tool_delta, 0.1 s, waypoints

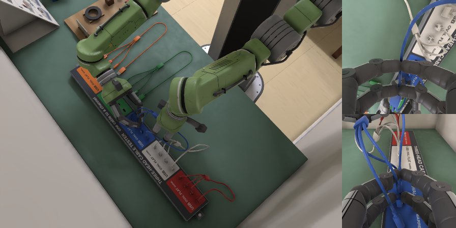R -50 912 322, 58 38 -73, -78 -3 -63, 0, tips 18 -4 149, 18 8 149, -18 9 147, -18 -11 146. L 41 851 294, -13 99 7, -50 0 -87, 0, tips 18 8 131, 18 -5 132, -18 -7 132, -18 7 132. Base. Camera 980, 6 93 36, 100 -6 0

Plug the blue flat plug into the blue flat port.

R500503500501499500500t501537471i500453456m500453460r500544464 L500500500500500499500t500489493i500516489m500517488r500483489 B500500500
